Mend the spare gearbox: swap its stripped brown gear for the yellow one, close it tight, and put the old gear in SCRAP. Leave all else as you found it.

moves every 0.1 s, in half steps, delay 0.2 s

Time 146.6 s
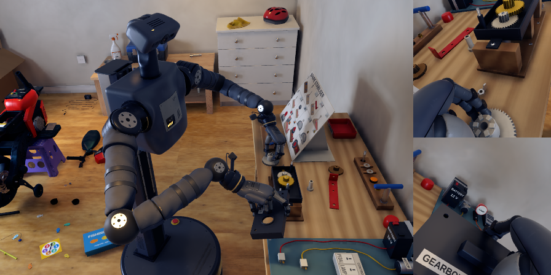C533 R535701441532594488590466473088t515498624i524601625m506600626r490543556l478541551e430676409 L558741564478596481434500575026t515474625i524434626m506434626r490459566l479461560e501687651

Lt502480494i499508497m500508497
L500498500t502482495r500500497l501499497
L500486500r500500497l501499497
L500468500
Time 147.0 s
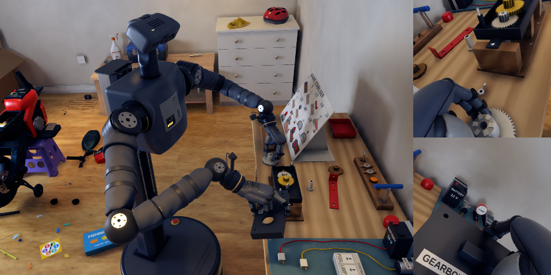C533 R535701441532594488590466473088t515498624i524601625m506600626r490543556l478541551e430676409 L558741564478596481434500575023t515472624i524434625m506433625r490460564l479461557e500687651

L501440498500498500500r500500497l500500498
L500416492500496500500
L500402479500496500500r500499497l500500498
L500400465500494500500
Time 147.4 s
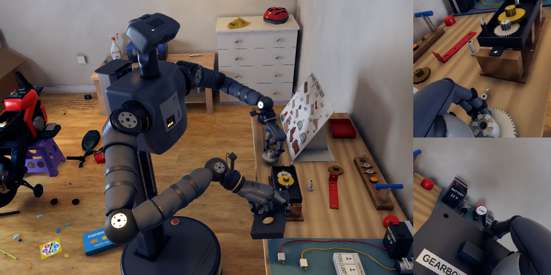C533 R535701441532594488590466473088t515498624i524601625m506600626r490543556l478541551e430676409 L558732564478596481433500574023t515472624i524434625m506433625r490460560l479460554e503681653

L502408446500492500500
L503418428500490500500r500499498l500499499
L506432412500490500500
L507446404500490500500
